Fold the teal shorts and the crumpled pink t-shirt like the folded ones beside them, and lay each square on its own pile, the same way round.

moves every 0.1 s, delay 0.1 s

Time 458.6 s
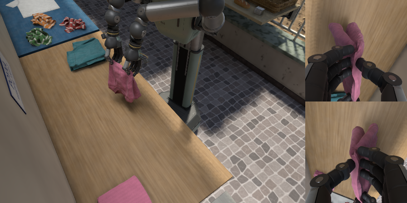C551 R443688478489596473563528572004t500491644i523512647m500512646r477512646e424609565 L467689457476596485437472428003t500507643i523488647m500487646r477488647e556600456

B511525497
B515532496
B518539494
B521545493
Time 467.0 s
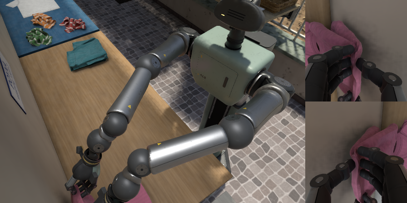C551 R431695309456580460567559545003t500491644i523512647m500512646r477512646e493636409 L449695283446580474433441455003t500508643i523488647m500487645r477488647e558632332

R501499505500500500500
hold
hold
R502500503
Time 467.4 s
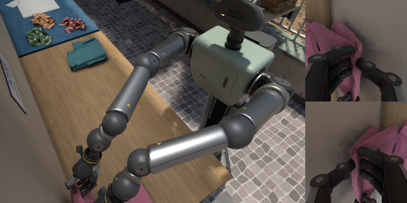C551 R431695310456580460567559545003t500491644i523512647m500512646r477512646e493636409 L449695283446580474433441455003t500508643i523488647m500487645r477488647e558632332

hold
hold
hold
hold
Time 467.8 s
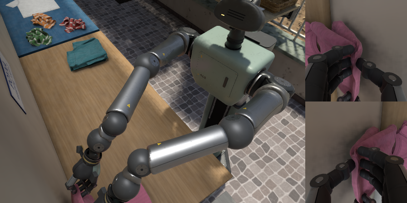C551 R431695310456580460567559545003t500491644i523512647m500512646r477512646e493636409 L449695283446580474433441455003t500508643i523488647m500487645r477488647e558632332

R503502505 L503502503
R505506506 L505506504
R506508507 L506508505
R507508506 L507508505
